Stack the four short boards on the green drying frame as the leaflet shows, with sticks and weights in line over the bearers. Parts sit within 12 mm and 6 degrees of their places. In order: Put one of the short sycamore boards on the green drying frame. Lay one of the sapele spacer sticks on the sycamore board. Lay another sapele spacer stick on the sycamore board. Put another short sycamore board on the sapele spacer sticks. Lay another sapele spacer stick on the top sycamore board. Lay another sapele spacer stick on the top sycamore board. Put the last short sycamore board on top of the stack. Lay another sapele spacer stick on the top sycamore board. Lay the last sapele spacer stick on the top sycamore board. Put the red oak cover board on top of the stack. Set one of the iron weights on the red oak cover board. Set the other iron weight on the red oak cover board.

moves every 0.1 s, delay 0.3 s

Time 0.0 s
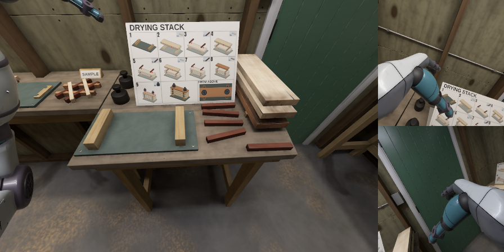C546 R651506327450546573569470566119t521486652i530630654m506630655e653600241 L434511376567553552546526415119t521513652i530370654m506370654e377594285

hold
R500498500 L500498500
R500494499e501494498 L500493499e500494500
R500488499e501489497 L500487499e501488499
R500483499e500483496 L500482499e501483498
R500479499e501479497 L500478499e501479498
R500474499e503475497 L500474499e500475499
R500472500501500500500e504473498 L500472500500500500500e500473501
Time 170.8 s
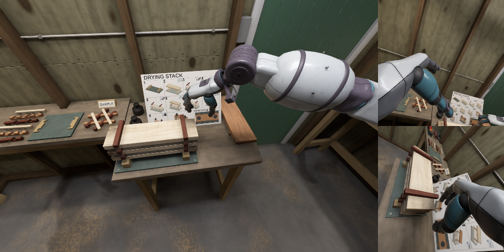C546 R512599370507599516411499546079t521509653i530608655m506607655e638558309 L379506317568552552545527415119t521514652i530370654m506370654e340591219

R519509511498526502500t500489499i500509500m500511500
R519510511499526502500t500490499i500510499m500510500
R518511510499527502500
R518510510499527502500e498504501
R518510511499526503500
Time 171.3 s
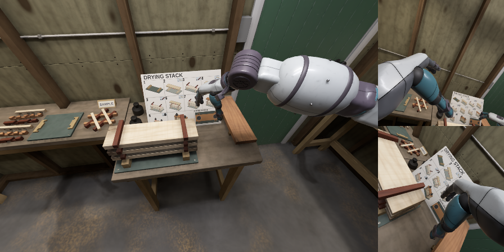C546 R522603376508599507444499583114t521491653i530625655m506625655e640560307 L379506317567552552545527415119t521514652i530370654m506370654e340590219

R518511511500526503500
R519512510500526502500
R519511510500527502500
R518511510501527503500
R517512510501526503500e493507505
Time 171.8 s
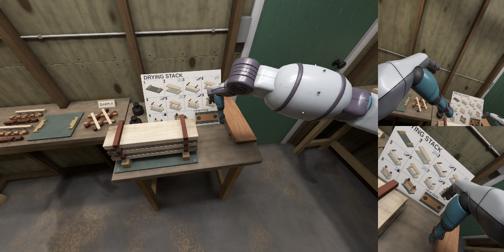C546 R532609381503600501490499599119t521486652i530628654m506630655e639563307 L379506317567552552545527415119t521514652i530370654m506370654e340590219

R518512510501526502500
R519511510501526502500
R518511510501526502500
R518511511502527502500
R517511510502527502500e488509508
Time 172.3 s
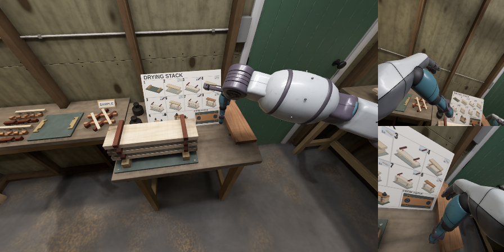C546 R542614387498600502538499593119t521486652i530628654m506630655e636568309 L379506317567552552545527415119t521514652i530370654m506370654e340590219

R517512510502526501500e488508508
R517511510502526501500e487510508
R517512510503527501500e486512508
R517512511503527501500
R519512512503526500500e486508508
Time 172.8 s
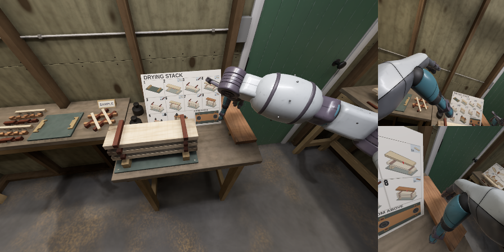C546 R551620393495600508577499564119t521486652i530628654m506630655e631573312 L379506317567552552545527415119t521514652i530370654m506370654e340590219

R519514512502523500500e490499508
R521517513502519500500e494497506
R517516512501513500500
R511513508
R505507504501502499500
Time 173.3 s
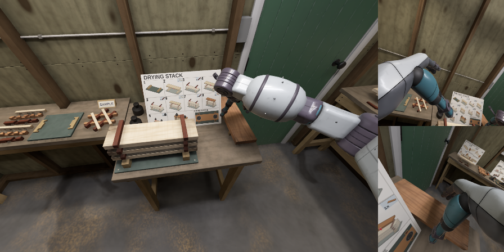C546 R562626400498599515597499522119t521486652i530628654m506630655e625576315 L379506317567552552545527415119t521514652i530370654m506370654e340590219

R503503501
R500501500500500500500
hold
hold
hold
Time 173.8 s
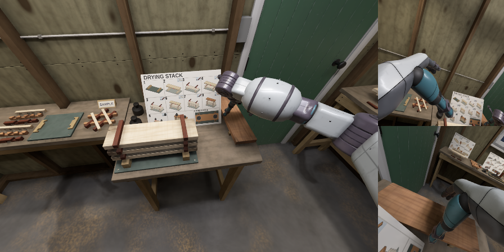C546 R566631403500599516599498513119t521486652i530628654m506630655e625577315 L379506317567552552545527415119t521514652i530370654m506370654e340590219

R498506499501499500500
R495512498
R496518498
R499519499
R501518500
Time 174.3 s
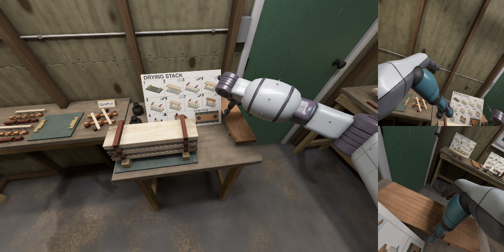C546 R565634403499599516599499514119t521486652i530628654m506630655e624578315 L379506317567552552545527415119t521514652i530370654m506370654e340590219

R501514500
R502509500
R504505500e503498499
R506502501
R507501501
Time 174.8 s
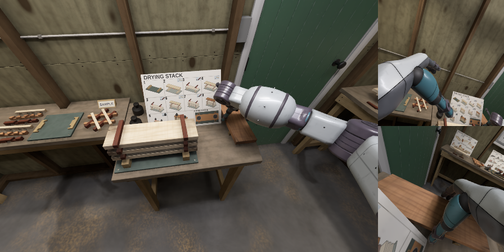C546 R565642402499599516599499514119t521486652i530628654m506630655e623582314 L379506317567552552545527415119t521514652i530370654m506370654e340590219

R508501501t501502501
R508500501
R506500501t501505502
R504501501t501506502
hold
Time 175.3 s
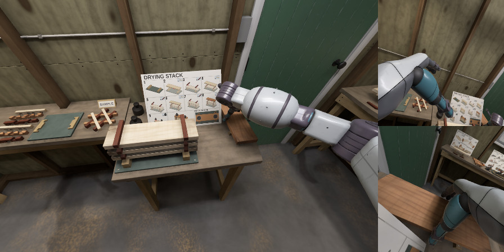C546 R568642403499599516599499515119t521482650i530628654m506630655e626581313 L379506317568552552545527415119t521514652i530370654m506370654e340590219

Rt501505502
R500500500
hold
hold
hold
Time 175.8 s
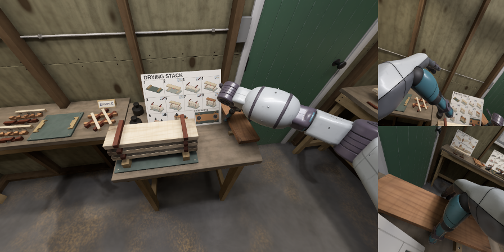C546 R569642403499599516599499515119t521485652i530628654m506630655e626581313 L379506317568552552545527415119t521514652i530370654m506370654e340590219

R500501502500498500500t501505502
R499502504499497499500
R498502508
R497501512500499500500
R497500514t500502501
R498500513t500504501i500499500m500499500
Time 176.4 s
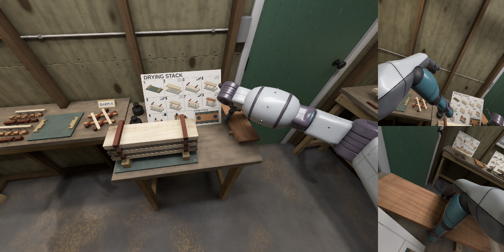C546 R568642405499599515598498517119t522488652i530628654m506630655e625581314 L379506317567552552545527415119t521514652i530370654m506370654e339590219

R498500508t500503501i500495501m500495500
R498500504t499500500i500493500m500492500
Ri500503499m500490500
R498501501m500490500
Rt500501500i500504499m500496500
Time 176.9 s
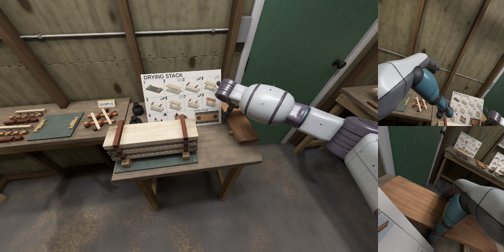C546 R567642410499599516598499518116t521488652i530623656m506625655e622581316 L379506317567552552545527415119t521514652i530370654m506370654e340590219

Rt501513503i500490502
Rt501526505i499481503m500493500
Rt501535504i499477503m500489500
Rm500487500
Rt501533504i500478502m501485500
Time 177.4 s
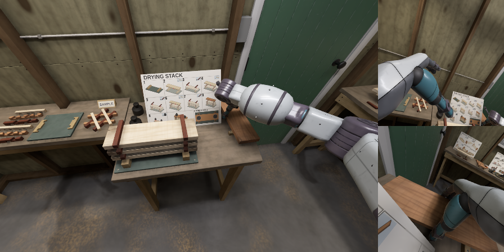C546 R566642410499599516598498518108t521493654i530621655m506621654e621581316 L379506317567552552545527415119t521514652i530370654m506370654e339590219

Rt500524503i500483502m501489500
Rt500508502i500495501m500496500
Rt500501500i500501500m500501500
Rt500501500
Rt500501500i500501500m500501500
Rt500500501m500501500
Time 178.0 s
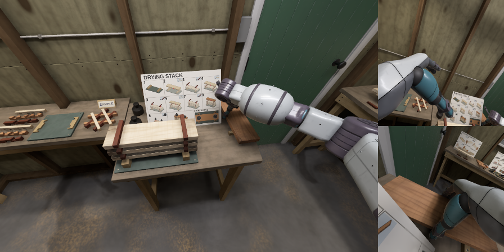C546 R566642410498599516598499518109t521492653i530621655m506621654e621581316 L379506317567552552545527415119t521514652i530370654m506370654e339590219

Rt500499500i500501500m500501500
Rm500501500
R500500500t497501500
R500498500t500501500i499499501
R500497500t501500500i499500500m500498500
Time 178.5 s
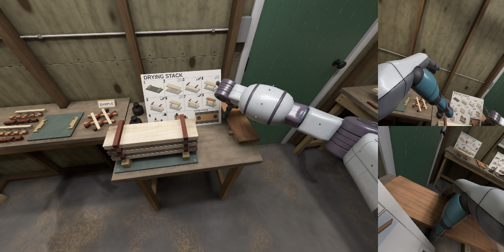C546 R566642410499599516598499518114t521490653i530625655m505623654e621581316 L379506317567552552545527415119t521514652i530370654m506370654e340590219

Rm500494500
R500499500i501501500m500491500
Rt500506502i501497501m500498501
Rt500520503i500488502m500495500
Rt501533503i499480503m501491500
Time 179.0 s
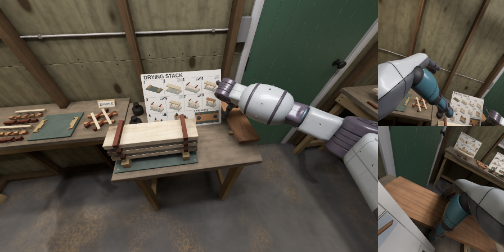C546 R566641410499599516598499518113t521490653i529625655m506621654e621581316 L379506317567552552545527415119t521514652i530370654m506370654e339590219

Rt501536503i499480503m501488500
Rt501534502i500479503m501486500
Rt501533502m500486500
hold
hold
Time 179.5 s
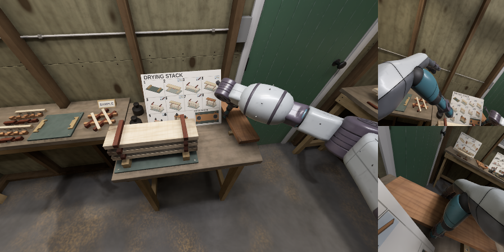C546 R566641410499599516598498518105t522496654i530622656m506621655e621581316 L379506317567552552545527415119t521514652i530370654m506370654e340590219

R501498500
R501497500
R500496500e501495501
R500495500
R500495500
hold
R499497499
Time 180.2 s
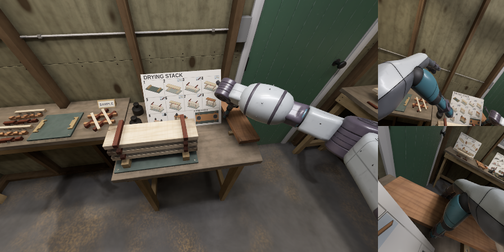C546 R566641410499599516598498518105t522496654i530622656m506621655e621580316 L379506317567552552545527415119t521514652i530370654m506370654e339590219

hold
hold
hold
R500484499
R500469499
R500458499
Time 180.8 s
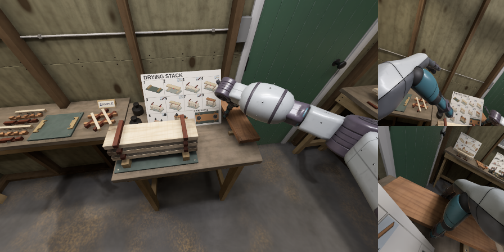C546 R566641410499599516598499518105t522496654i530622656m506621655e622580316 L379506317567552552545527415119t521514652i530370654m506370654e339590219

R499458499e503483505
R499452499e503477506
R499445499e505463508
R500440500e507448509
R501440499e506442508
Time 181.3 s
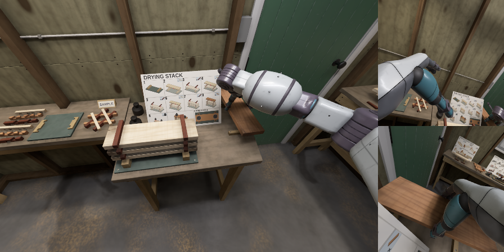C546 R566621409499599516598498518105t521496654i530622656m505621655e623572318 L379506317568552552545527415119t521514652i530370654m506370654e339590219

R500439499e504440506
R499439499e502439504
R498440499e500440502
R496440498499499500500e498440499
R489441495500496500500e496439496
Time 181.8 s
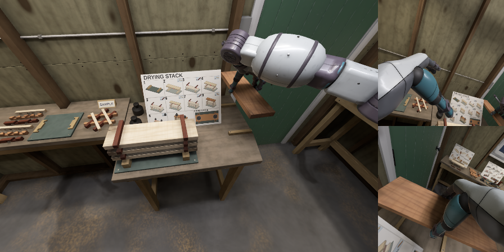C546 R566591410499599516598498518105t521496654i530622656m505621655e626543321 L379506317567552552545527415119t521514652i530370654m506370654e340591219

R481444491500492500500e494440494
R470454486500487500500t500532502e493444492
R462465483499483500500e492450492
R456477480500481500500e491466494
R454491478500481500500e492484500
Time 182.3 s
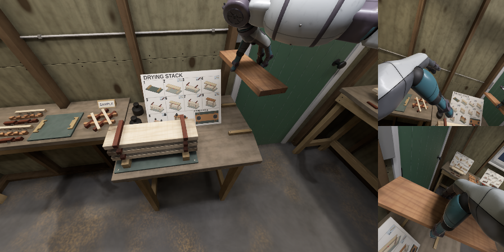C546 R558564406497599516596498529105t521496654i530622656m505621655e624512319 L379506317568552552545527415119t521514652i530370654m506370654e339590219

R453501477499480500500e494496503
R453504478500480500500e492498505
R454511477500480500500e493502506
R454512477500480501500e492503507
R456514476499480501500e491504507
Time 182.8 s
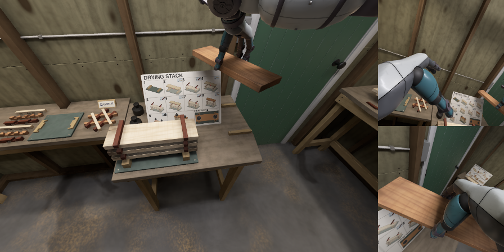C546 R534560395493599514579497561105t521496654i530622656m505621655e619503319 L379506317567552552545527415119t521514652i530370654m506370654e340591219

R457517476499481501500e490504509
R457520477500481501500e489506510
R457519477500480501500e489514512 Le500500500
R458519476500480500500t502531502i499478503
R458519476500480500500
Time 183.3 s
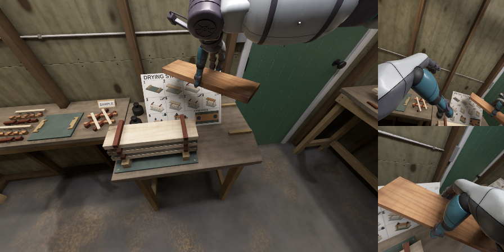C546 R510569382488599510553498585105t521496654i530622656m505621655e613504324 L379506317567552552545527415119t521514652i530370654m506370654e339590219

R457520477500480501500
R457520477500480501500e483512512
R457520476500481501500e481509512
R457520475500481501500e479509512
R456519476500482501500e476511513
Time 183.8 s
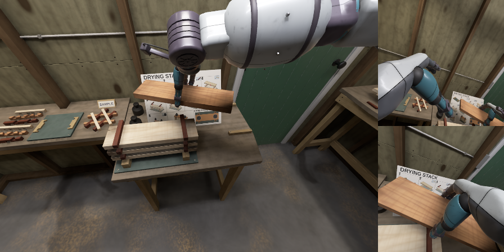C546 R488581369486599505519497598105t522496654i530622656m505621655e605512331 L379506317567552552545527415119t521514652i530370654m506370654e339590219

R456519477500483501500e473511513
R461519479499488501500e472512513
R468516483499493501500e473511511
R479512489500497501500e481510508
R489507495e489506504
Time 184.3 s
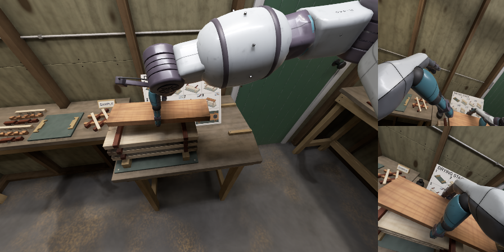C546 R466592356485599500488498599105t522496654i530621656m505621655e591517338 L379506317567552552545527415119t521514652i530370654m506370654e340590219

R497505498e496504502
Re499500500
R501498499
hold
hold
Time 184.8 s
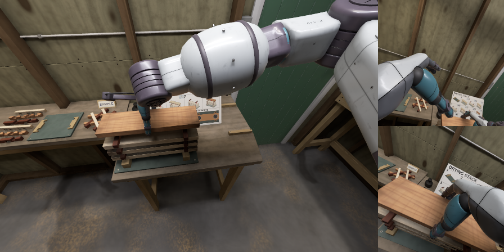C546 R459596353485599500486498599105t522496654i530621656m505621655e585519340 L379506317567552552545527415119t521514652i530370654m506370654e339590219

hold
R500505499
R499512498500499500500
R499514497
R499510498500499501500e499507501
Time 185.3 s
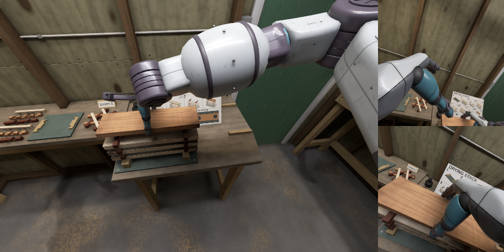C546 R459597353485599500486498599105t522496654i530622656m505621655e585520340 L379506317567552552545527415119t521514652i530370654m506370654e340590219

R500507499t500531502m501486500e500504500
R500505500e500503500
Re499501500
hold
hold
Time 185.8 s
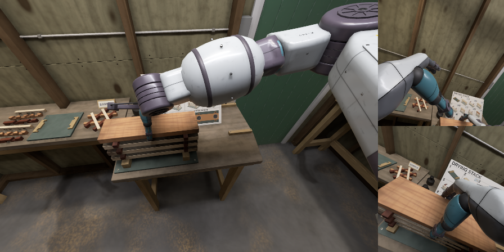C546 R459604352484599500484498599105t521495654i530621656m506621655e585525341 L379506317567552552545527415119t521514652i530370654m506370654e340590219

hold
R500501499t500524502i499484502m500490500
Rt500508501i500495501m500496500
R501500499t500499500i500501500m500501500
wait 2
R500500500t500500501i500499500m500501500
R500498500i500499500 L501501501t500499500i500501500m500502500
